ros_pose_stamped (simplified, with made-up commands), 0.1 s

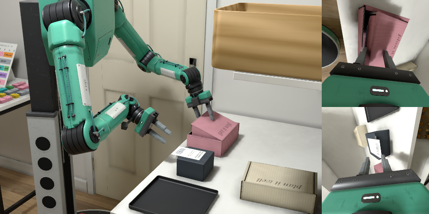R 403 -123 123, 83 -29 -47, -45 16 -88, 34. L 560 132 106, 38 -15 -91, 85 -34 41, 49. Base. Camera 546 -1505 749, -11 93 -34, 99 12 1
right_pose: {position: {x: 0.4026, y: -0.1229, z: 0.1229}, orientation: {x: -0.495, y: 0.701, z: -0.419, w: 0.297}}
right_gripper: {position: 0.0343}
left_pose: {position: {x: 0.5597, y: 0.1318, z: 0.1061}, orientation: {x: 0.809, y: 0.549, z: 0.120, w: 0.174}}
left_gripper: {position: 0.0495}
base: {forward: 0.0000, left: 0.0000, turn_left: 0.000}

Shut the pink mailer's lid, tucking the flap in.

right_pose: {position: {x: 0.4025, y: -0.1227, z: 0.1229}, orientation: {x: -0.495, y: 0.701, z: -0.419, w: 0.297}}
left_pose: {position: {x: 0.5505, y: 0.1359, z: 0.0997}, orientation: {x: 0.820, y: 0.556, z: 0.080, w: 0.114}}
left_gripper: {position: 0.0654}
